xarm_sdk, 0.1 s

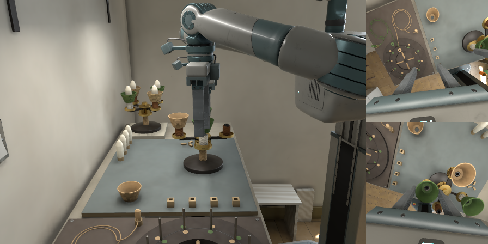R 534 51 223, 0 0 -100, 0 -100 0, 74. L 594 300 294, 0 0 -100, -36 -93 0, 70. Base. Camera 760 1056 564, -15 -94 -31, -99 16 -3
right.set_servo_cartesian([534.5, 51.0, 223.3, -179.8, 0.0, 0.0])
right.set_gripper_position(490)
left.set_servo_cartesian([594.3, 299.7, 294.5, 179.8, 0.1, -21.3])
left.set_gripper_position(462)
base.move(0.0, 0.0, 0.0)

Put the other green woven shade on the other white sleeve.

right.set_servo_cartesian([534.4, 50.8, 214.2, -179.8, 0.0, 0.0])
right.set_gripper_position(475)
left.set_servo_cartesian([594.3, 299.6, 294.5, 179.8, 0.1, -21.3])
